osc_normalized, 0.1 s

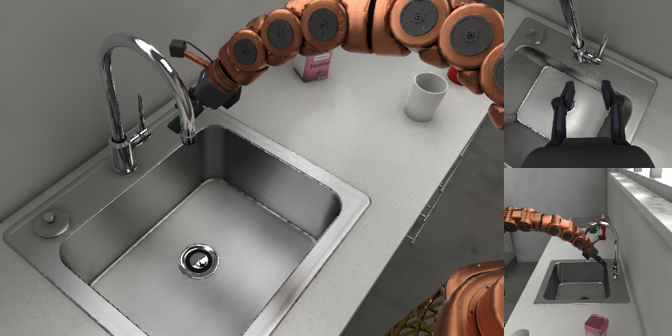R 604 -434 1058, 60 -15 -79, -26 -97 -1, 47. Camera 604 276 1715, -14 -65 -75, -99 14 6

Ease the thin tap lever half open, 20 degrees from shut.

[0.078, -0.075, -0.002, 0.005, 0.011, 0.011, 0.17]
